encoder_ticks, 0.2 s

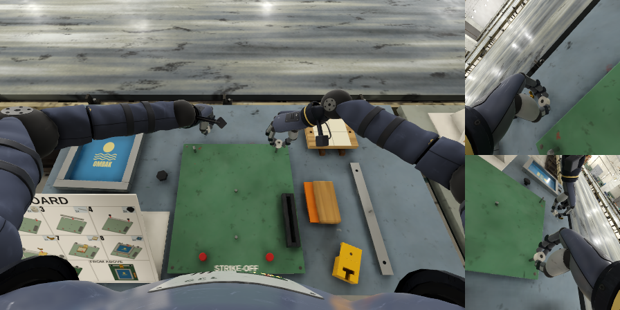R joints 50 40 -71 82 90 -50 -50, 531 -136 78, 0 1 -100, 22 97 1, 14, tips 15 31 124, 24 60 125, 6 61 125, -10 43 56, -22 42 50. L joints 64 30 -99 80 32 -43 67, 603 108 45, 0 -1 -100, -97 23 0, 15, tips 15 -32 123, 24 -61 124, 7 -63 125, -10 -42 56, -22 -42 51. Torso joints 859. Base. Head 2 60. Camera 117 2 704, 50 2 -87, 3 -100 0
2618,2502,1243,2979,3075,1474,1474,14,15,31,124,24,60,125,6,61,125,-10,43,56,-22,42,50,2777,2384,916,2958,2413,1562,2812,15,15,-32,123,24,-61,124,7,-63,125,-10,-42,56,-22,-42,51,859,0,0,2048,2070,2730

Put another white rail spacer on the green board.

2618,2502,1243,2979,3074,1474,1474,0,16,48,119,22,52,122,6,52,121,-10,42,56,-21,41,51,2777,2386,917,2962,2412,1560,2812,0,16,-47,118,22,-54,122,6,-53,121,-10,-42,56,-21,-42,51,859,0,0,2048,2068,2728
